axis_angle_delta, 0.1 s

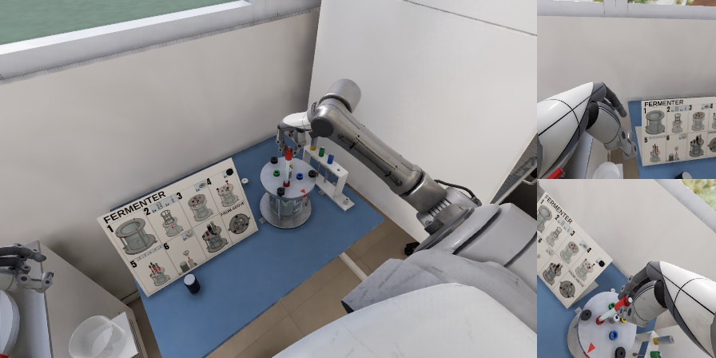R 559 -417 1102, 1 2 -100, 96 30 1, 11, tips 16 37 134, 27 63 135, 7 66 135, -11 47 60. L 538 203 1123, 12 -56 -82, -98 -21 0, 18, tips 16 -27 122, 18 -75 123, 7 -47 80, -11 -43 71. Base. Head -34 48. Camera 120 -44 1618, 55 -37 -75, -56 -83 0

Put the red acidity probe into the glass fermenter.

right position: 0.0 0.0 -0.6; gripper: 0.0; thumb: 0.3 2.7 -1.1; index: -0.4 -1.6 -0.6; middle: -0.1 -1.2 -0.5; ring: 0.0 0.0 0.0
left position: 0.0 0.0 0.0; rotation: -0.92 -0.39 0.02 0.1; gripper: 1.7; thumb: 0.0 0.0 0.0; index: 0.0 0.0 0.0; middle: 0.0 0.0 0.0; ring: 0.0 -0.1 0.0
base: 0.0 0.0 0.0
head: 0.1 0.0
